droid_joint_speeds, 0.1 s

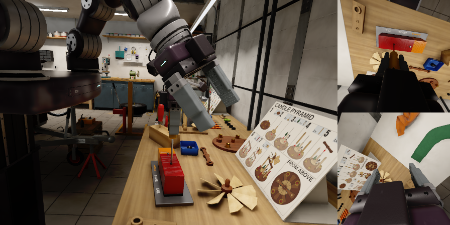R joints 15 -17 65 94 69 0 -39, 474 -302 322, 60 -16 -78, -60 -74 -31, 84. L joints -32 33 27 88 1 31 -144, 413 -34 202, 0 -1 -100, -8 100 -1, 27. Torso joints 873. Base. Camera 388 -634 386, 1 98 -22, 100 0 5

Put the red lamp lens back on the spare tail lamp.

[0.01, -0.01, 0.01, 0.00, 0.00, 0.00, 0.00, 0.10, -0.02, -0.04, 0.00, 0.01, -0.04, 0.02, -0.88, 1.00, 0.000, 0.000, 0.000, 0.00]
